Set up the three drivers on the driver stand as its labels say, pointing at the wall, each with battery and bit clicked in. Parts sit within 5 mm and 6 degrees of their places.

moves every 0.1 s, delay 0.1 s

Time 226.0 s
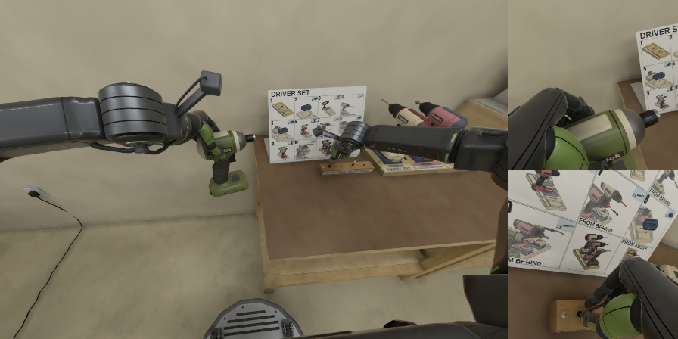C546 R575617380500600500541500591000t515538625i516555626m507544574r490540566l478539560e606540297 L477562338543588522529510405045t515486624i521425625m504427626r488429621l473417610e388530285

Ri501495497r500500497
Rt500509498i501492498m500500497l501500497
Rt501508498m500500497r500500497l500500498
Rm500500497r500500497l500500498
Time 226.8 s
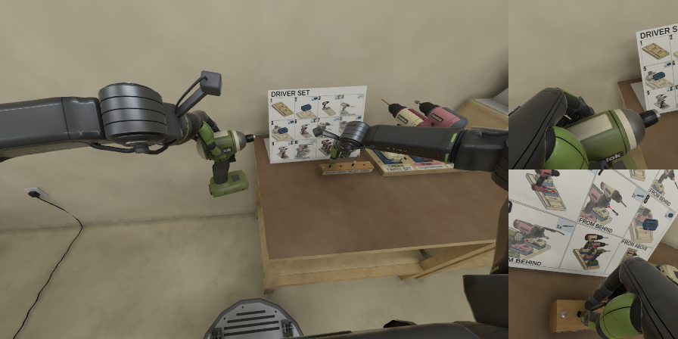C546 R575617380500600500541500591000t515539625i516554626m507544568r491540560l479540555e606541297 L477562338543588522529510405045t515486624i521425625m504427626r488429621l473417610e388530285

R499488499r499501499l500500499
R500482498
R501475498500500500500
R504470499499500501500
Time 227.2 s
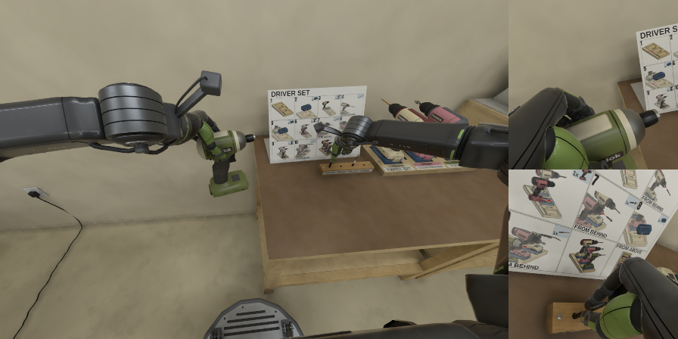C546 R575610379500600499541501591000t515539625i516554626m507544567r490541559l478541554e607538295 L477562338543588522529510405045t515486624i521425625m504427626r488429621l473417610e388530285

R508467500497501503500
R514467501495503505500
R513469500493505508500e500489497
R508473498491506511500
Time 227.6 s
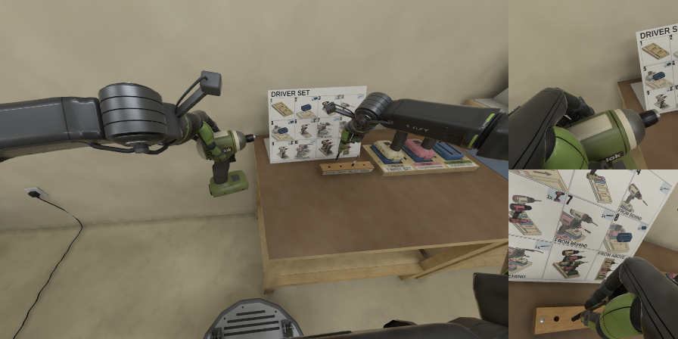C546 R580598380494600494544508590000t515539625i516554626m507544567r490541559l478541554e608535293 L477562338543588522529510405045t515486624i521425625m504427626r488429621l473417610e388530285

R497478495490506513500
R486482492489506513500 L499498498
R480484489489507513500 L499498498501500500500
R477485488489507513500 L499499498
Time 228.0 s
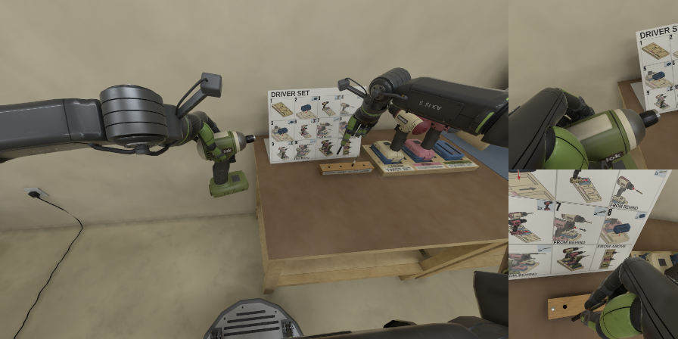C546 R576590377474595481548530582000t515539625i516554626m507544567r490541559l478541554e607532294 L477563338543588522529510405045t515486624i521425625m504427625r488429621l473417610e388530285

R476486487490506513500 L499498499501499500500
R476486487490506513500
R477486487489507513500 L499496498
R476486487489507513500
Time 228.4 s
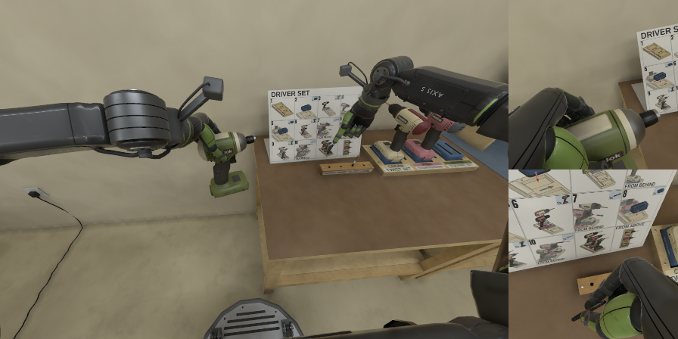C546 R566584372454584470548551571000t515539625i516554626m507544567r490541559l478541554e605532296 L477563338542588523529511405045t515486624i521425625m504427625r488429621l473417610e389530285

R476486487489506513500
R476486487489506513500
R476487487490506512500
R476487487490507513500e497499502
